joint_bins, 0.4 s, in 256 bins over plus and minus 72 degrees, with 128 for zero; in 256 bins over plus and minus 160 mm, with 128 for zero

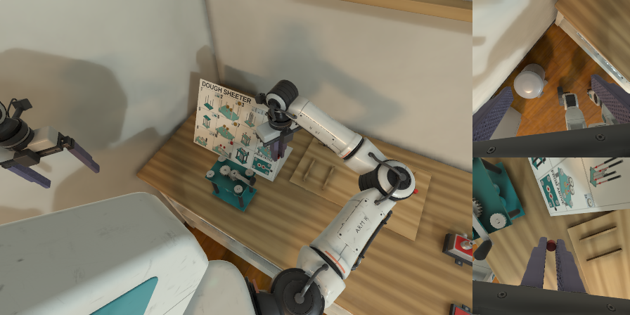R joints 96 67 -78 100 -85 107 23, 438 -378 221, 0 -1 -100, 18 -98 1, 15. L joints 131 31 -115 72 123 -99 37, 509 222 348, 0 0 -100, 0 -100 0, 128. Torso joints 388. Base. Camera 44 -180 890, 54 -8 -84, -30 -95 -10

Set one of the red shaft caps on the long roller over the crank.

131 108 127 134 134 127 155 0 128 128 128 128 128 128 128 255 129 128 128 128
